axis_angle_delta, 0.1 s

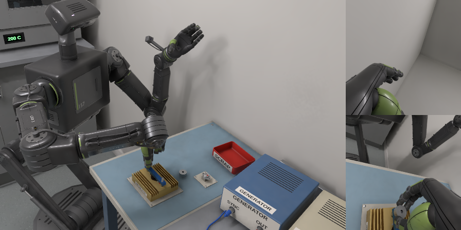R 459 -159 74, 1 0 -100, -50 87 0, 17, tips 15 32 123, 24 63 125, 5 63 125, -10 42 56, -22 41 51. L 418 144 393, 45 -83 33, -49 -53 -69, 96, tips 15 12 123, 21 -106 124, 4 -106 125, -13 -107 122, -28 -104 102. Base. Camera 861 -874 756, -35 78 -52, 90 44 5

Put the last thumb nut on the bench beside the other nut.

right position: 0.0 0.0 0.1; rotation: 0.00 0.01 1.00 11.0; gripper: 0.2; thumb: 0.1 2.3 -0.9; index: -0.2 -1.3 -0.4; middle: 0.0 -1.0 -0.4; ring: 0.0 0.0 0.0; little: 0.1 -0.1 0.1
left position: 0.0 0.0 0.0; rotation: 0.38 -0.74 -0.55 0.1; thumb: 0.0 0.0 0.0; index: 0.0 0.0 0.0; middle: 0.0 0.0 0.0; ring: 0.0 0.0 0.0
